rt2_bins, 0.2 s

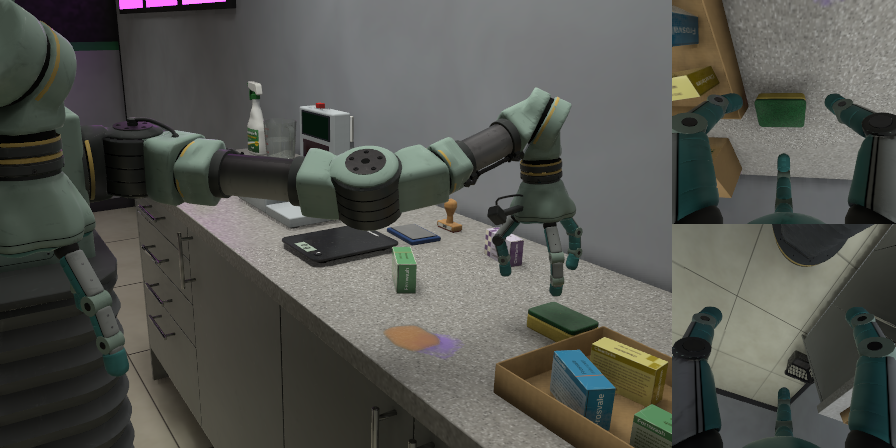R 451 40 1126, 0 0 -100, 0 100 0, 142, tips 0 -82 147, 71 41 147, -71 41 147. L 384 748 1021, 7 10 -99, -88 -47 -11, 102, tips 0 59 147, 51 -30 146, -51 -30 146. Camera 1017 1 1391, -82 48 -30, 51 86 0

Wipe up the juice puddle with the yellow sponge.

0 128 128 128 128 128 128 0 128 128 128 128 128 128 128 128 128 132 137 111 126 129 132 72 128 128 128 128 128 128 128 128 128
